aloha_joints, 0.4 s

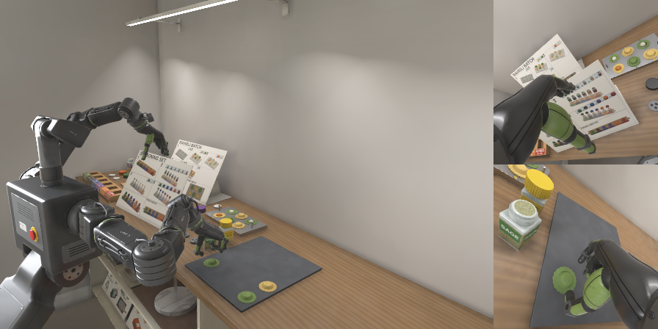R joints 86 101 -79 140 60 -82 72, 337 -407 45, 1 0 -100, 85 -52 1, 36, tips 15 12 112, 15 81 113, 6 44 74, -10 40 66, -21 39 59. L joints 134 15 -85 88 96 -97 75, 425 -12 318, 0 0 -100, -100 0 0, 96, tips 15 12 123, 21 -106 124, 4 -106 125, -13 -107 122, -28 -104 102. Torso joints 333. Base. Camera -457 -1135 645, 78 58 -25, 60 -80 3
[2.331, 0.255, -1.489, 1.543, 1.681, -1.684, 1.301, 1.00, 0.015, 0.012, 0.123, 0.021, -0.106, 0.124, 0.004, -0.106, 0.125, -0.013, -0.107, 0.122, -0.028, -0.104, 0.102, 1.509, 1.758, -1.385, 2.443, 1.054, -1.424, 1.263, 0.37, 0.015, 0.012, 0.112, 0.015, 0.081, 0.113, 0.006, 0.044, 0.074, -0.010, 0.040, 0.066, -0.021, 0.039, 0.059, 0.333, 0.000, 0.000, 0.000]

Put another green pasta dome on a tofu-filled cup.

[2.331, 0.254, -1.489, 1.543, 1.680, -1.685, 1.302, 1.00, 0.015, 0.012, 0.123, 0.021, -0.106, 0.124, 0.004, -0.106, 0.125, -0.013, -0.107, 0.122, -0.028, -0.104, 0.102, 1.490, 1.766, -1.406, 2.448, 1.026, -1.399, 1.275, 0.37, 0.015, 0.013, 0.112, 0.016, 0.081, 0.113, 0.006, 0.044, 0.074, -0.010, 0.041, 0.065, -0.021, 0.039, 0.059, 0.333, 0.000, 0.000, 0.000]
